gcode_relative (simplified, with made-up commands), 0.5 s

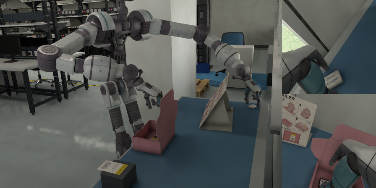R 553 -212 178, -5 20 -98, 97 26 0, 34, tips 21 20 153, 21 96 154, 9 54 93. L 769 562 32, -1 0 -100, -99 16 1, 41, tips 21 -15 153, 22 -101 154, 8 -54 93. Base. Camera 1564 -1210 714, -72 63 -30, 67 74 -6

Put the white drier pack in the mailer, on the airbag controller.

T2 G91 G1 X-0.6 Y-0.7 Z-12.3 A0.0 B0.0 C-0.2 S42.5
